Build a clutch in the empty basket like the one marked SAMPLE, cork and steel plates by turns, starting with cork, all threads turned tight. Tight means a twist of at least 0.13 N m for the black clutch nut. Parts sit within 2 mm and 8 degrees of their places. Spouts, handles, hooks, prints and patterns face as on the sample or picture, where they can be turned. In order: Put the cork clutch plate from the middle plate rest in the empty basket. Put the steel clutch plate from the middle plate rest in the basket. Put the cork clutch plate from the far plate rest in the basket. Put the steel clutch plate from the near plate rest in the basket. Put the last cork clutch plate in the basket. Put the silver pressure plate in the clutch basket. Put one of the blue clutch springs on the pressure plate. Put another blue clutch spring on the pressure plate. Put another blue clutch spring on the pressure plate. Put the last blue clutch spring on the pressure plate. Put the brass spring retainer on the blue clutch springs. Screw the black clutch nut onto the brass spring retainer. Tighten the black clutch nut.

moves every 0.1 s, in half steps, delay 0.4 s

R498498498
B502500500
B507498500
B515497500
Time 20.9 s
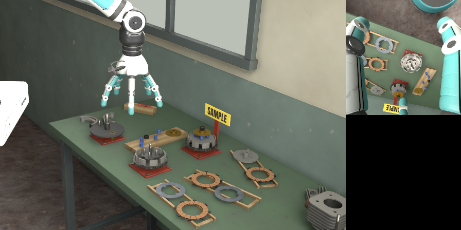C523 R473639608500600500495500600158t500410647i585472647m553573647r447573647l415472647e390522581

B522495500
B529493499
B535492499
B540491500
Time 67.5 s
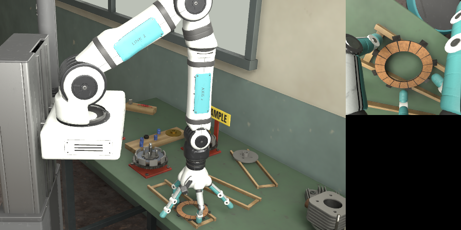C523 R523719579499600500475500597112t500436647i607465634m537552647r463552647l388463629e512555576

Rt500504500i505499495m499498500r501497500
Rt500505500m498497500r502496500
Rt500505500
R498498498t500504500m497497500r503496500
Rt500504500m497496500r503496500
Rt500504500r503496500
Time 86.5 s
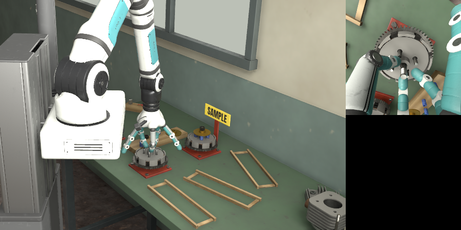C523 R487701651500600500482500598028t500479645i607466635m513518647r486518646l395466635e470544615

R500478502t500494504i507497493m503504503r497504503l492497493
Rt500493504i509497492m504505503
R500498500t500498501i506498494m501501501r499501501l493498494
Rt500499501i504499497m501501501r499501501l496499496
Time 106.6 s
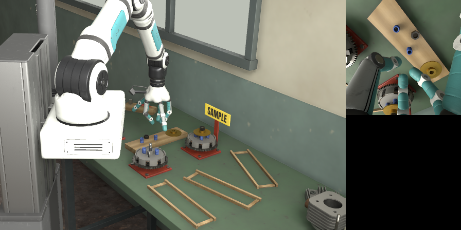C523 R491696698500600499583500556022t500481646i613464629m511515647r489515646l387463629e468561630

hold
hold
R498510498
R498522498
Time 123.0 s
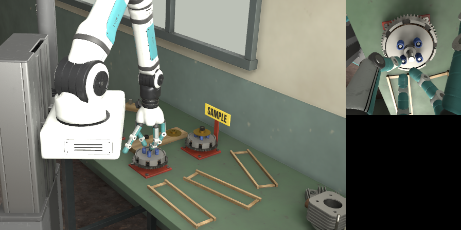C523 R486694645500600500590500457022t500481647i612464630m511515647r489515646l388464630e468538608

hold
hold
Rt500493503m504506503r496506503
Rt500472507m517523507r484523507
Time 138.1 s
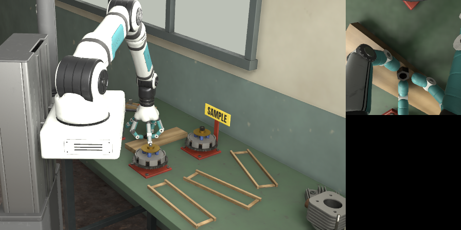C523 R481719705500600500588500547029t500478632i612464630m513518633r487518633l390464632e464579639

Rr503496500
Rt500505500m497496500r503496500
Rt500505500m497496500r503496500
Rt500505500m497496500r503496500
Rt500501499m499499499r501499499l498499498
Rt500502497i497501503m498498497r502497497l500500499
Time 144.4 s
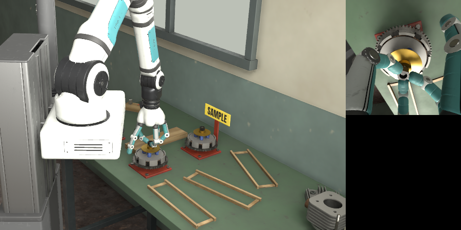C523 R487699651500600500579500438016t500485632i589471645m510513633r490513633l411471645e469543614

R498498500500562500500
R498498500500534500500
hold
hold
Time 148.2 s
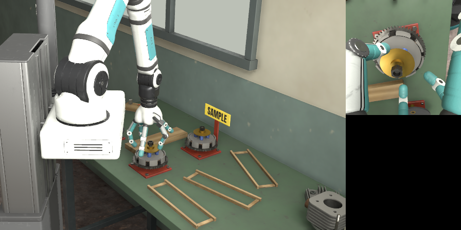C523 R484697649500600500407500537079t500452646i613464629m528538647r472538647l389464631e468541612

R493498493500444500500l496499496
R495498493500464500500
R497498496500482500500
hold
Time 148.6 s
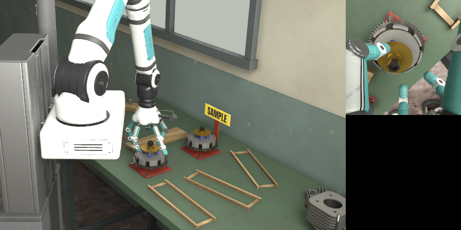C523 R483697648500600500407500463079t500452646i613464629m528538647r472538647l391464633e467540612

hold
hold
hold
R500500498
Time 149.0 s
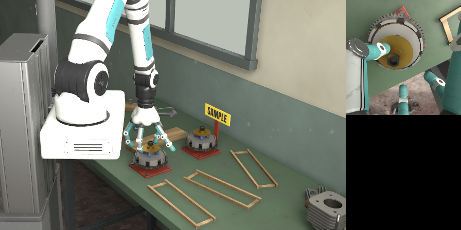C523 R482697647500600500423499436079t500452646i613464629m528538647r472538647l391465633e466540611

hold
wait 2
R499498494
R498498486
R492498471
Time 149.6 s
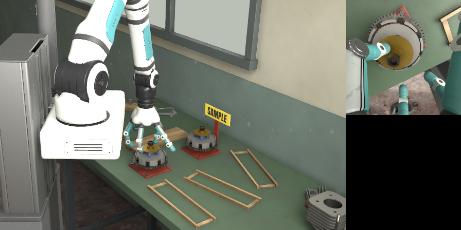C523 R482697647500600499423499436079t500452646i613464629m528538647r472538647l391465633e467540611

R483498460
R476498467
R470498482t500504500
R467498502t500506499
R469498518t500506499
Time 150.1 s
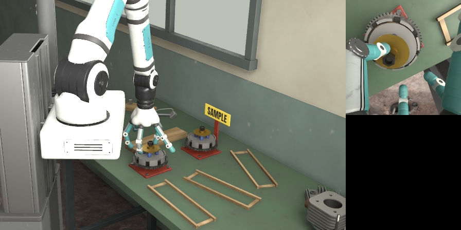C523 R481697644500600500423500437080t500451647i613464629m528538647r472538647l391465633e466539610

R480500530t500501500
R494500531t500498501
R511498528t500497501
R522498519t500495501
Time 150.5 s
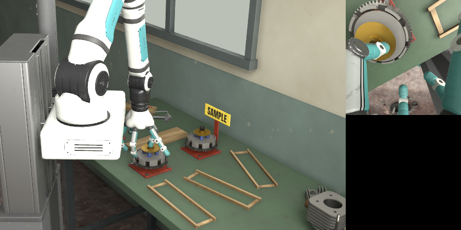C523 R476697639500600499422499438078t500453646i613464629m528538647r472538647l391465633e464538609

R530500506
R531500494t500495501
R525498479t500496501
R514498470t500499500
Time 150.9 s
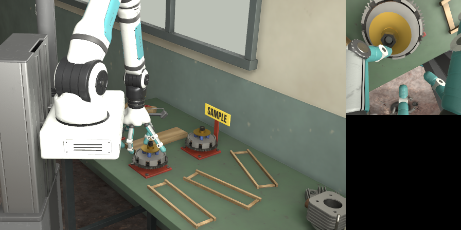C523 R474697646500600499423499437076t500457646i613464629m528538647r472538647l391465633e462539612

R498498467
R486500470t500502499
R476500481t500505499
R469498492t500506499
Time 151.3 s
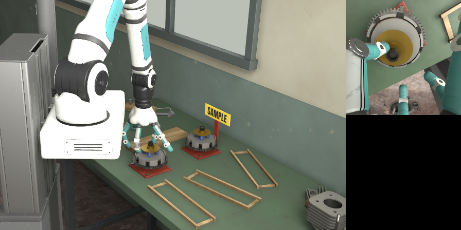C523 R480697646500600500423499436081t500450647i613464629m528538647r472538647l391465633e466539611

R469498508t500506499
R471498525t500506499
R484498532t500501500
R500498532t500499501
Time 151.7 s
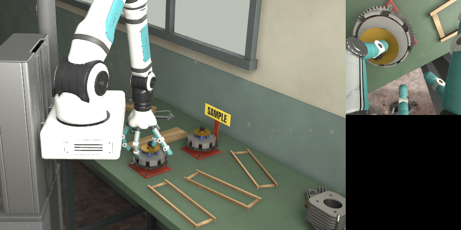C523 R479697640500600499422499437082t500448647i613464629m528538647r472538647l391465633e465538609

R517498524t500497501
R524498515502500500500t500497501
R530498502t500495501
R531500492t500495501
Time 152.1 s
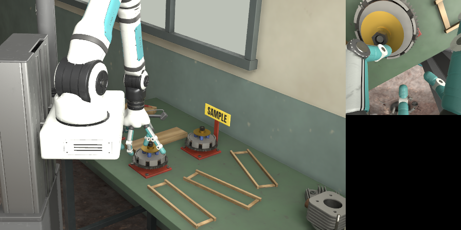C523 R473697643500600499422499437077t500456646i613464629m528538647r472538647l391465633e462538611

R528500487t500497500
R521498491
R511498495t500501500
hold
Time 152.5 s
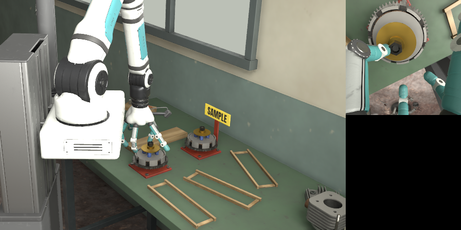C523 R478697648500600500423500436079t500453647i613464629m528538647r472538647l391465633e464539612

hold
hold
hold
R497498494
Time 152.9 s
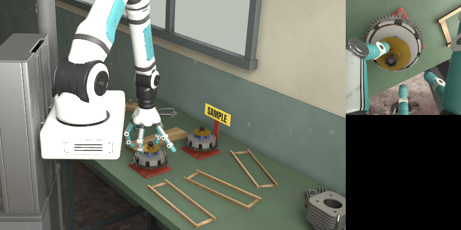C523 R483697646500600500423500437080t500450647i613464629m528538647r472538647l391465633e467540611

R487498476
R479498461
R472498468
R468498484t500504499
R467498504
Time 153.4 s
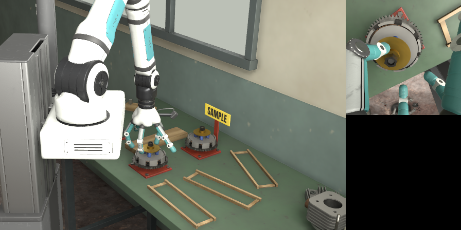C523 R482697646500600500423500437080t500452647i613464629m528538647r472538647l391465633e467539611

R471498523t500506499
R484498532
R498500532t500499500
R513500524t500497500
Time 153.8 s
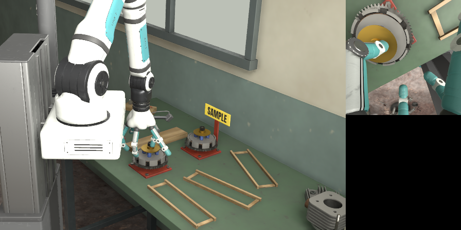C523 R478697639500600500422500438082t500448647i613464629m528538647r472538647l391465633e465538609

R524498515t500496500
R532498504t500495501
R531498492t500495501
R528500485
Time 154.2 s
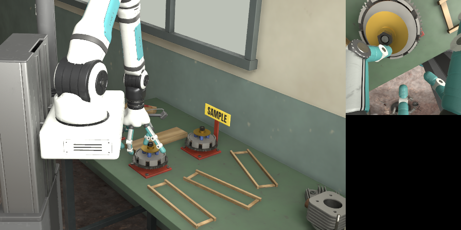C523 R474697645500600500422500437077t500456646i613464629m528538647r472538647l391465633e462539612

R522498489
R513498496
Rt500501500
hold
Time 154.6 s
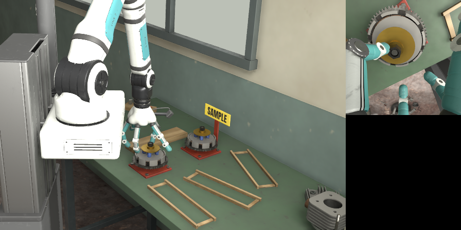C523 R479697647500600500423500436080t500451647i613464629m528538647r472538647l391465633e465539611

hold
R500498500t500503500m498497500r502497500
R502498502t500507498m496495496r504494496
R504500502t500509494m494492492r506492492
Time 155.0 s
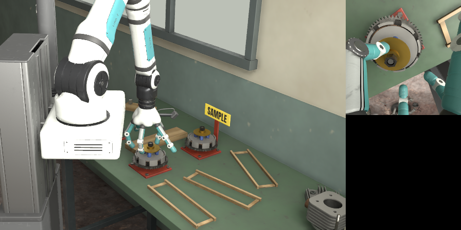C523 R483697646500600500423500437080t500451647i613464629m528538647r472538647l391465633e467540611

R503500504t500511490m493491488r507491488
R505498507t500510488m494492490r506492490
R505498507t500510492m494492494r506492494
R505498507t500509496m494492498r506492498
R505500507m496495499r504495499
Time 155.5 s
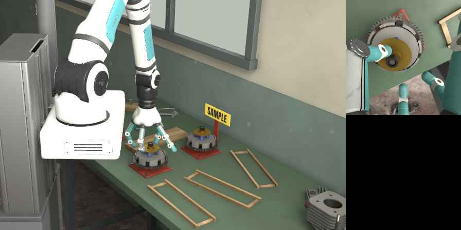C523 R483697646500600500423500437066t500458644i613464629m524533643r476532643l391465633e467540611

R505504507t500504500m497495500r503495500
R505508507t500503500m497496500r503496500
R505508505t500503500m498497500
R505508505t500504500
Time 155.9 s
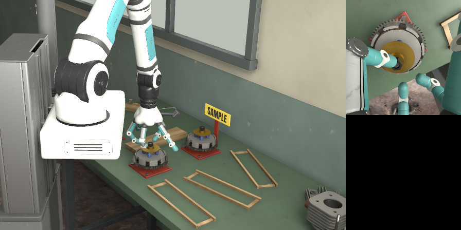C523 R484697648500600500423500437040t500471633i613464629m516522633r484522633l391465633e468541612

R503508504t500503499m499499499r501499499l497499497
R502508502t500502500l498499498
R500504500
Rr500501500
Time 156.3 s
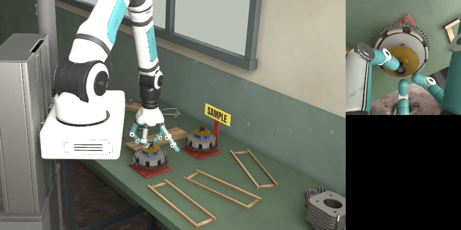C523 R486699650500600500423500437029t500476633i613464629m513517633r487517633l391465633e469542613

Rl496499496
hold
Rt500502500m499499500r501498500
Rt500505500m497496500r502496500
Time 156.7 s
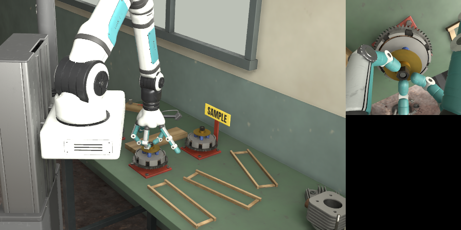C523 R486701651500600500423500437025t500479633i613464629m512517632r488516632l391465633e470544615

Rt500505500
Rt500500499m497496500r503496500
R498500498t500499499m497496500r503496500
Rm501500500r503496500
Rt500505497m498498497r502498497l497499497
Rt500513491i497501502m494492492r505493492l499500499
